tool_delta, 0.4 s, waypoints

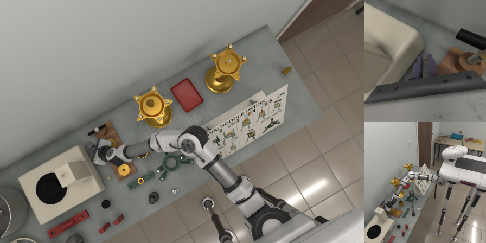R -433 1223 -1, -71 69 15, 25 4 97, 13. Base. Camera 2056, 0 99 10, 100 0 0

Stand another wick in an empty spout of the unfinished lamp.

R532509380496500503496 B500500500
